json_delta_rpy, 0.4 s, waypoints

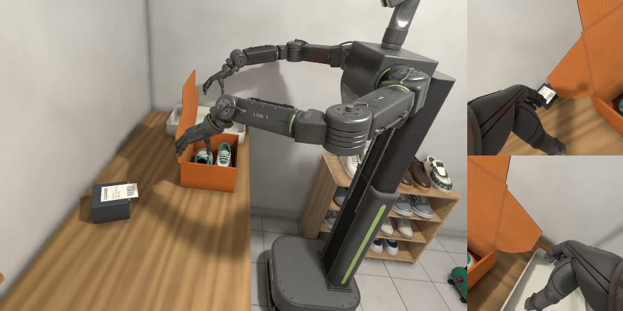R 643 -324 258, 1 18 -98, 100 -4 0, 72, tips 13 -3 104, 18 81 106, 3 82 105, -10 83 103, -23 81 89. L 648 236 261, 1 -17 -99, -100 -3 0, 73, tips 13 3 104, 18 -82 106, 4 -82 105, -11 -82 102, -24 -82 89. Base. Camera 550 961 704, -3 -85 -52, -99 -4 11

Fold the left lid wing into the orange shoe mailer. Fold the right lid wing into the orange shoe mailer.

{"right": {"position": {"x": 70.2, "y": 22.1, "z": 0.2}, "rotation": {"roll": -0.4, "pitch": 0.2, "yaw": 0.0}, "grip": 0.70, "thumb": {"thumb_x": 0.1, "thumb_y": 8.9, "thumb_z": 0.0}, "index": {"index_x": 0.0, "index_y": -6.4, "index_z": 0.0}, "middle": {"middle_x": 0.0, "middle_y": -8.7, "middle_z": 0.0}, "ring": {"ring_x": 0.0, "ring_y": -6.9, "ring_z": 0.0}, "little": {"little_x": 0.1, "little_y": -10.0, "little_z": 2.6}}, "left": {"position": {"x": 67.5, "y": -20.0, "z": -3.0}, "rotation": {"roll": -0.5, "pitch": 0.1, "yaw": 0.0}, "grip": 0.70, "thumb": {"thumb_x": -0.6, "thumb_y": -9.4, "thumb_z": 0.0}, "index": {"index_x": 0.0, "index_y": 6.4, "index_z": 0.0}, "middle": {"middle_x": 0.0, "middle_y": 8.3, "middle_z": 0.0}, "ring": {"ring_x": 0.0, "ring_y": 8.8, "ring_z": 0.0}, "little": {"little_x": 0.5, "little_y": 7.1, "little_z": 2.3}}, "base": {"forward": -0.1, "left": -0.1, "turn_left": 0.0}}
